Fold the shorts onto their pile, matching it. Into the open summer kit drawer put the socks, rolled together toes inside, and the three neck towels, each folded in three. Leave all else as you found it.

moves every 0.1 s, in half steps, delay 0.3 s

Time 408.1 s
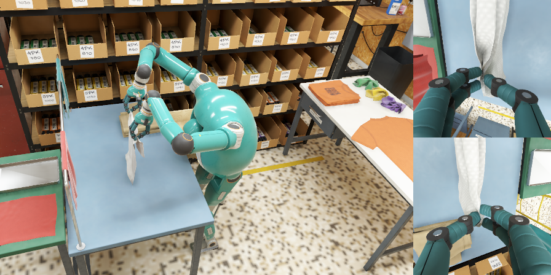C541 R426782624466594489411465471000t500489645i512503647m488505647e448739705 L443788579466594489589535529001t500510645i512492646m488493647e500746522

R493466496 L493466496
L498488499
hold
hold
hold
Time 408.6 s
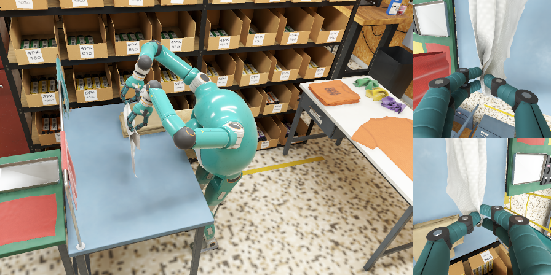C541 R424769623460591487414458472000t500489645i512503647m488505647e450734703 L440775578461591487586542529001t500510645i512492646m488493647e501740524

E500498
E500482
E500453
E500420
E500398
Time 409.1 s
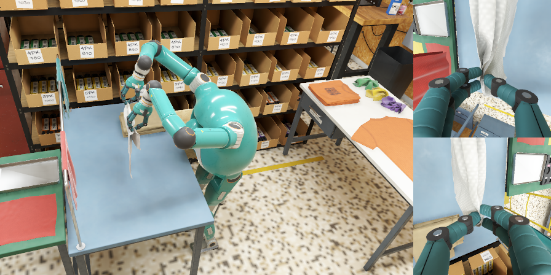C541 R424769623460591487414458472000t500489645i512503647m488505647e450734703 L440775578460591487586542529001t500510645i512492646m488493647e501740524

E500394
E500411
E500443
hold
hold
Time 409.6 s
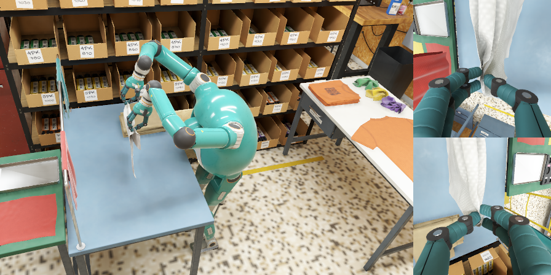C541 R424769623460591487414458472000t500489645i512503647m488505647e450734704 L440775578460591487586542529001t500510645i512492646m488493647e501740524

hold
hold
hold
hold
hold
